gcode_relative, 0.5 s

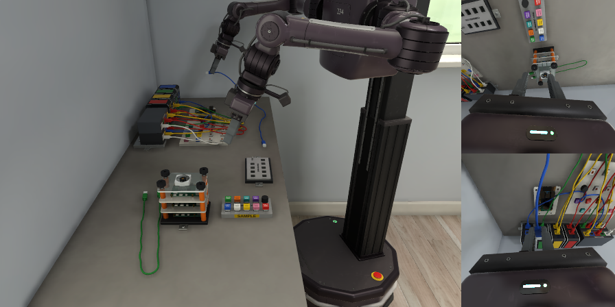R 456 -519 201, 43 -5 -90, 12 99 1, 13. L 555 293 249, 34 -17 -93, 47 88 1, 40. Base. Camera 734 1112 640, -19 -86 -47, -97 23 -3

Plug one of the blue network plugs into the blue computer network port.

T1 G91 G1 X60.2 Y-53.9 Z-84.0 A0.0 B1.5 C-7.5 S0.0
T2 G91 G1 X0.2 Y-0.3 Z0.0
